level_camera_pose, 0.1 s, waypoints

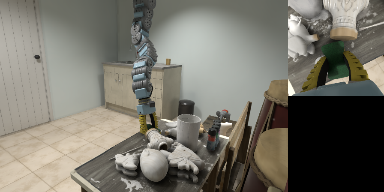R 38 389 787, 21 94 -27, -79 0 -61, 42. Base. Camera 1150, 0 26 97, 100 -2 0
R510597447521594473421500439042 B500500500

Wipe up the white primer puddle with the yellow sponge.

R511597449521594473421500438039
